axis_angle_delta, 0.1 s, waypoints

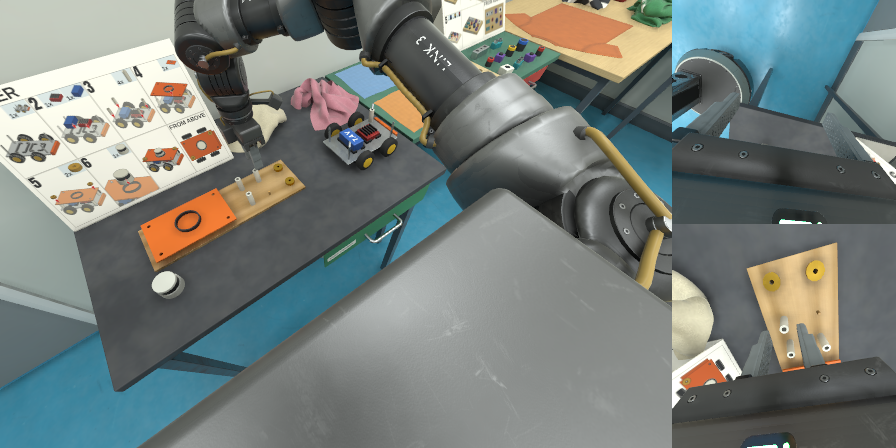R 620 -156 866, 0 0 -100, -100 -2 0, 34. L 450 401 961, 0 0 -100, 100 9 0, 110. Base. Head -36 58. Camera 106 -40 1325, 43 -31 -84, -58 -81 0

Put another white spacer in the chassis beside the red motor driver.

right position: 0.0 0.7 -1.6; rotation: 0.80 -0.31 0.51 0.3
left position: 0.0 -0.1 0.0
base: 0.0 0.0 0.0
